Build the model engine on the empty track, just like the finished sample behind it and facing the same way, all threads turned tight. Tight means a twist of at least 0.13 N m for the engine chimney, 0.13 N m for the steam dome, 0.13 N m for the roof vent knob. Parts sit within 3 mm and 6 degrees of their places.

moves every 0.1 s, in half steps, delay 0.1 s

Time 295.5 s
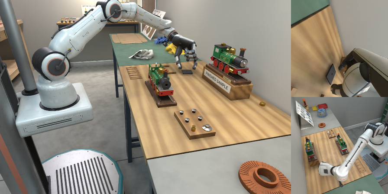C529 R567592510499570429600500498040t521524677i521609678m509562605r486557594l470555585e461516484

R500498497
hold
hold
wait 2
R500496497
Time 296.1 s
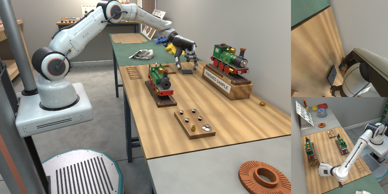C529 R567592510499571429600499498044t521521677i522611678m509562605r486557594l470555585e462517484

hold
hold
hold
R498510499
R497522500
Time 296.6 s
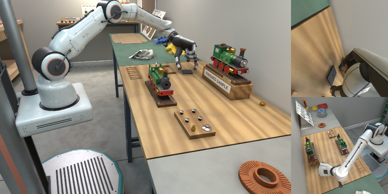C529 R567592510499571429600499498044t521521677i522611678m509562605r486557594l470555585e462517484

R498524499
R498516499
hold
hold
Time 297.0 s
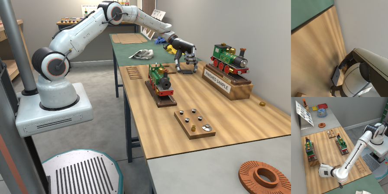C529 R567597511499571429600499498044t521521677i522611678m509562605r486557594l470555585e462519485

hold
Rt501508500i500494500
hold
Ri500494500
Rt501505500i500494500
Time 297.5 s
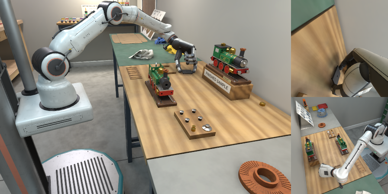C529 R567597511499571429600499498036t521527677i521607678m509562605r486557594l470555585e462519485

Rt501502500i500497500
Rt501505499i501494499m500500498r500500498l500501498
Rt501507499i501493499m500499495r500500496l501500496
R498500496t501509499i501491499r500500496l501501496
R497490495m500500495r500500496l501501496
R492472491t501508499m500500495r500500496l501501496
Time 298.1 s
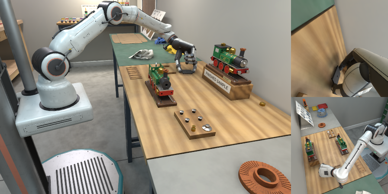C529 R567597511499571429600499498033t521529677i521605678m509561600r486557590l470556580e462519485

R481454479500498500500m500500496r500501496
R462448461500494500500t501506499i501494499m500500496r500501496l500501497
R448444446500494500500t500504499i500496499m500500496r500501496l500501497
R444444443502494501500t500497501i499501501m500501510r499500509l500498508
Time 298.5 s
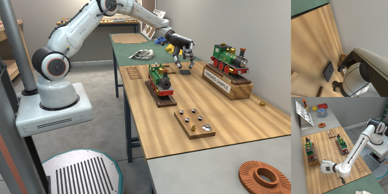C529 R560586503502570429600499502018t522538675i522595677m509561594r486558584l470558576e454503477

R463464464t500500501i499499501
Rt500501501
Rt500504500i500495500r500500502
R501500498t500504500i500495500
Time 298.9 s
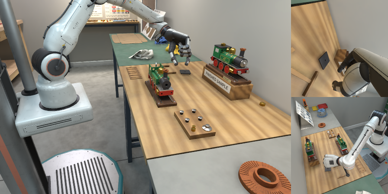C529 R555582499503571430600500504019t522538676i522595678m509562605r486557594l470555585e449496472

Rt500504500i500495500
Ri500495500
R498500499t499503500i500495500
Rt499503500i500494500
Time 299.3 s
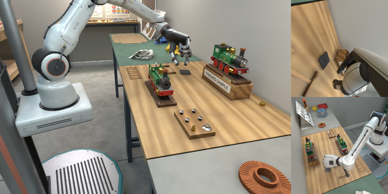C529 R555582499502571429600500503011t522542676i522588678m509562605r486557594l470555585e450497473

R498498499t500504500i501494500
Rt500504500i501494500
Rt500504500i501494500
Rt500504500i501494500
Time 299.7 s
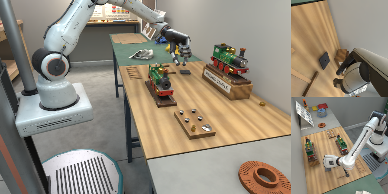C529 R555582499502571429600500503003t521547676i523581679m509562605r486557594l470555585e450497473

Rt500504500i501494500
Rt500504500
R500500500t500500501i499506499
R511508512500502500500t500493500i497517501
